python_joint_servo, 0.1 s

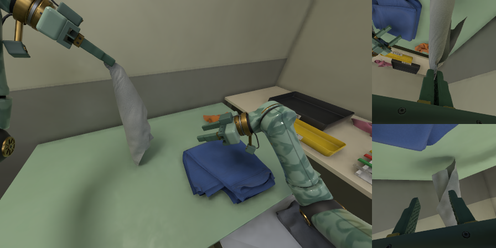R joints 41 30 -12 125 99 -99 18, 508 -120 996, 42 74 -52, -87 49 0, 51. L joints 97 22 -23 79 133 -139 39, 592 145 1222, 30 -63 -71, 90 43 0, 3. Torso joints 248. Base. Head -8 38. Camera 191 -12 1294, 78 -11 -62, -14 -99 0
right.servo_j([0.718, 0.519, -0.214, 2.184, 1.736, -1.724, 0.310])
right.gripper.move(0.051)
left.servo_j([1.692, 0.378, -0.406, 1.374, 2.325, -2.432, 0.678])
left.gripper.move(0.003)
torso.move(0.248)
base.move(0.000, 0.000, 0.000)
head.move(-0.140, 0.664)

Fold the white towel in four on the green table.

right.servo_j([0.746, 0.632, -0.311, 2.169, 1.717, -1.563, 0.277])
left.servo_j([1.728, 0.453, -0.545, 1.354, 2.313, -2.256, 0.556])
left.gripper.move(0.004)
torso.move(0.264)
